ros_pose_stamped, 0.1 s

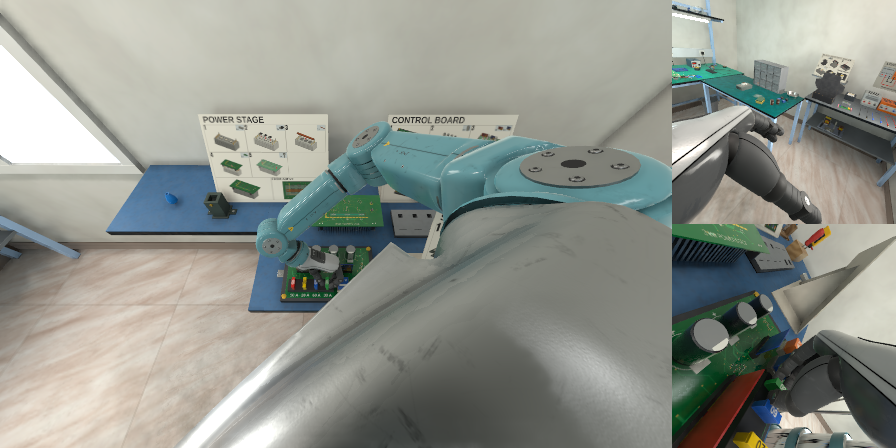R 263 -181 837, -24 14 -96, -66 -75 6, 8, tips 15 33 124, 21 58 125, 4 55 124. L 421 297 1185, 76 11 -64, 15 -99 0, 96, tips 15 12 123, 21 -106 124, 4 -106 125. Base. Head -44 56. Camera 90 -49 1448, 40 -39 -83, -69 -72 0
right_pose: {position: {x: 0.2632, y: -0.1811, z: 0.8367}, orientation: {x: -0.925, y: 0.352, z: 0.140, w: 0.023}}
right_gripper: {position: 0.0079}
right_thumb: {thumb_x: 0.0151, thumb_y: 0.0335, thumb_z: 0.1241}
right_index: {index_x: 0.0206, index_y: 0.0581, index_z: 0.1252}
right_middle: {middle_x: 0.0038, middle_y: 0.0548, middle_z: 0.1244}
left_pose: {position: {x: 0.4207, y: 0.2972, z: 1.1845}, orientation: {x: -0.904, y: -0.066, z: -0.421, w: 0.030}}
left_gripper: {position: 0.0960}
left_thumb: {thumb_x: 0.0152, thumb_y: 0.0120, thumb_z: 0.1231}
left_index: {index_x: 0.0212, index_y: -0.1056, index_z: 0.1243}
left_middle: {middle_x: 0.0041, middle_y: -0.1062, middle_z: 0.1253}
base: {forward: 0.0000, left: 0.0000, turn_left: 0.000}
head: {pan: -0.762, tilt: 0.979}

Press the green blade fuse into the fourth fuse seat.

right_pose: {position: {x: 0.2625, y: -0.1822, z: 0.8365}, orientation: {x: -0.925, y: 0.352, z: 0.140, w: 0.023}}
right_gripper: {position: 0.0102}
right_thumb: {thumb_x: 0.0151, thumb_y: 0.0345, thumb_z: 0.1240}
right_index: {index_x: 0.0206, index_y: 0.0588, index_z: 0.1252}
right_middle: {middle_x: 0.0037, middle_y: 0.0605, middle_z: 0.1248}
left_pose: {position: {x: 0.4205, y: 0.2968, z: 1.1846}, orientation: {x: -0.904, y: -0.066, z: -0.421, w: 0.030}}
